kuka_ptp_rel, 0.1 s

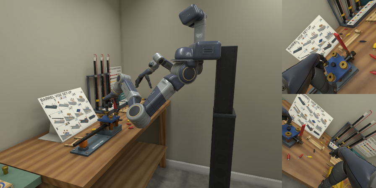R joints 54 81 -68 123 60 -95 59, 442 -184 275, 0 0 -100, 100 0 0, 96, tips 15 -12 123, 21 106 124, 4 106 125, -13 107 122, -28 104 102. L joints 37 53 -65 100 32 -84 32, 542 128 163, 0 1 -100, -98 18 0, 43, tips 15 -7 120, 15 -88 123, 6 -43 74, -10 -40 66, -22 -39 59. Torso joints 650. Base. Camera -58 1121 501, 37 -91 -20, -93 -37 -2

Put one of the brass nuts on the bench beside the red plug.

L: PTP_REL {A1 -1.05, A2 0.07, A3 -0.01, A4 -0.23, A5 -0.46, A6 -0.17, A7 0.79}
L: GRIP(30.1)
L: SET_index({index_x 0.9, index_y 4.0, index_z -4.1})
